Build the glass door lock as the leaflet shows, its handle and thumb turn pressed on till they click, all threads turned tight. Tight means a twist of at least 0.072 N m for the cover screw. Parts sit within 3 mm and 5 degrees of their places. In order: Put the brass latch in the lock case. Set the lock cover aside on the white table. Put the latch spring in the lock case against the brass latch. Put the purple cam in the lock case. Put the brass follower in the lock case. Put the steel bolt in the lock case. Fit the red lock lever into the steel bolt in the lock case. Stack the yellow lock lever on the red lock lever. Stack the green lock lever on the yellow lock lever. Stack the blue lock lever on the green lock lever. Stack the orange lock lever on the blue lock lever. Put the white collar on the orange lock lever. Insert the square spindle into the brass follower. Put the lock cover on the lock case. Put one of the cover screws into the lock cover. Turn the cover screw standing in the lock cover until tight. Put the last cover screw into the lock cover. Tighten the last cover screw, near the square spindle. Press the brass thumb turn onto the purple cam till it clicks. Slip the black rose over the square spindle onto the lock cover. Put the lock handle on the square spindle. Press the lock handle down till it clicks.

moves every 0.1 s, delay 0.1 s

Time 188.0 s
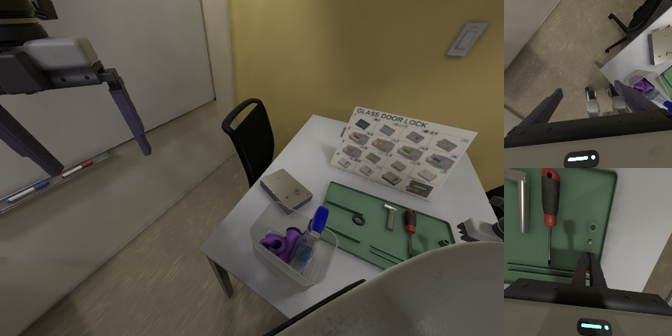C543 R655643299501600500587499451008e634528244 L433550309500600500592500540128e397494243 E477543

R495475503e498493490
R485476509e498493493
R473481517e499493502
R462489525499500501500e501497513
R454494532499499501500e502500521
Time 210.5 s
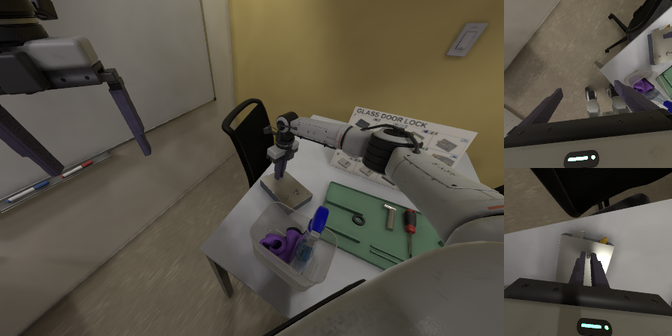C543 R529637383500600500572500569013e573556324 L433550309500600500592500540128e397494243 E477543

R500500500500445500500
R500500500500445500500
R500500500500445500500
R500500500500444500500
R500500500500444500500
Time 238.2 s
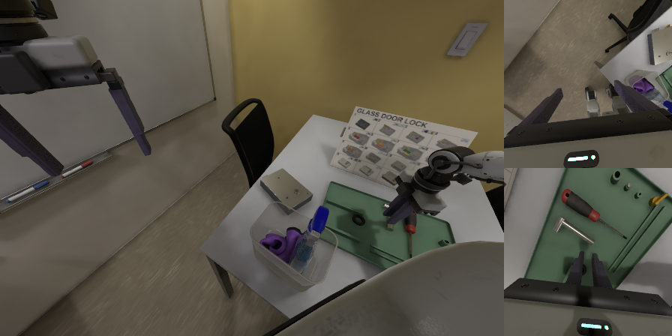C543 R622634328499600500487500401020e633527265 L433550309500600500592500540128e397494243 E477543

R551504469500494499500e501491480
R551504469500495499500e501496481
R550504470499495500500
R542507475500495500500
R532510480500496499500
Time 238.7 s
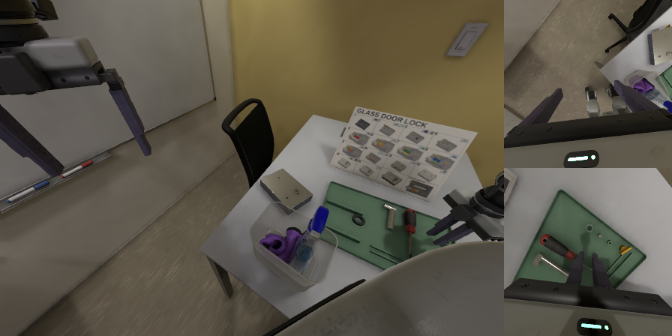C543 R650636312499600500497500400020e634524254 L433550309500600500592500540128e397495243 E477543

R519510489500497499500
R508508496
R502505499
hold
hold
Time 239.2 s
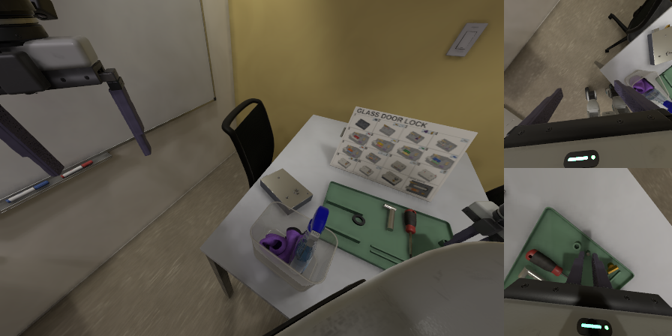C543 R659640306500600500501500400020e634526253 L433550309500600500592500540128e397494243 E477543

R500502500
R500505500
R500507500
R500508500
R500506500
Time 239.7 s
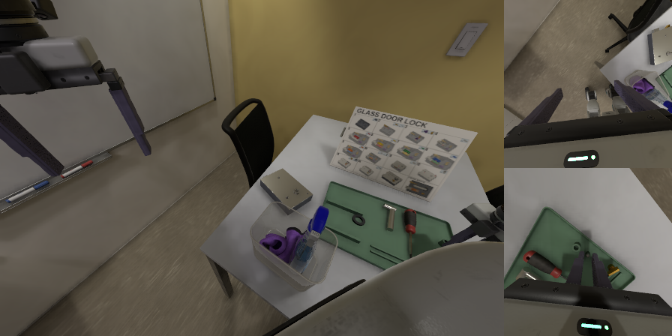C543 R659643306500600500501500400020e634526254 L433550309500600500592500540128e397494243 E477543

R500504500500501500481
hold
hold
R500500500
hold
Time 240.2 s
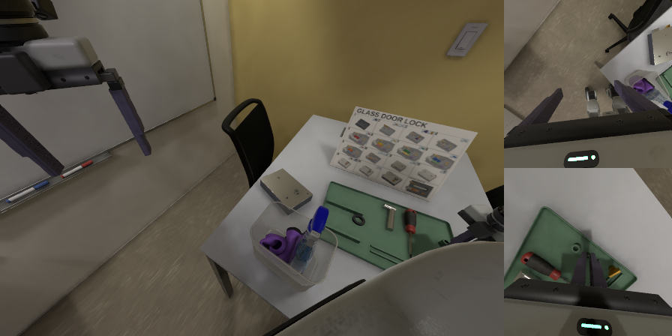C543 R659644306500600500500500400008e634527255 L433550309500600500592500540128e397494243 E477543

hold
R500499500
R500494500
R500488500
R496481502500499500500e500495490
R490476505500498500500
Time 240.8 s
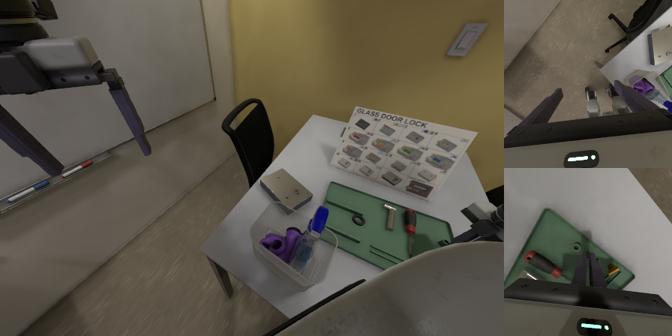C543 R659640306500600500501500400008e634526254 L433550309500600500592500540128e397495243 E477543

R477479512500496500500
R464485518499494500500
R453491524499492500500
R447494528500492501500e500502513
R445495529500492501500e500506517
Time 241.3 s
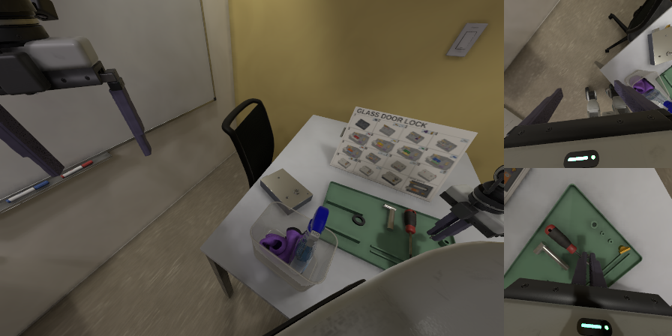C543 R641632315501600499511499401008e633521253 L433551309500600500592500540128e397495243 E477543

R445495529500491501500e500510521
R445496528500491500500e499513525
R444496529501491500500e498515527
R444496529500491501500
R445495530500491501500
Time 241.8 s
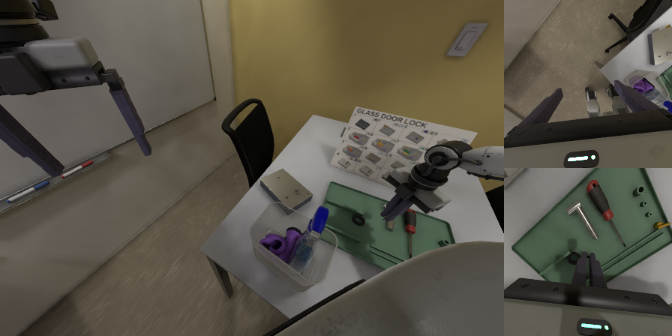C543 R611629330501600500527500404008e633527265 L433551309500600500592500540128e397495243 E477543

R445496529500491501500
R445496528500491501500
R445495528501491500500
R445495529501491500500
R445495529500491500500
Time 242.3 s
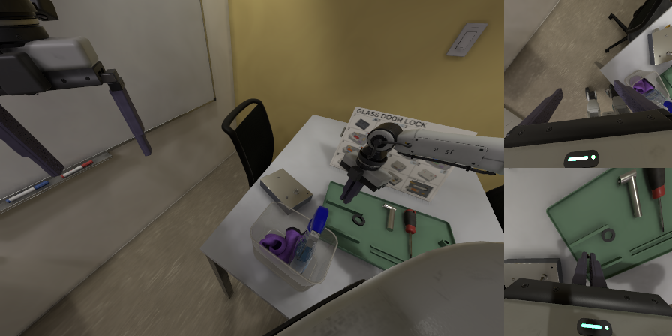C543 R581627346500600500543500410008e626540285 L433551309500600500592500540128e397495243 E477543

R446497528500492500500
R453501525501493500500e469514535
R462506520501494501500e473510527
R476514513501496501500
R488521506500498500500
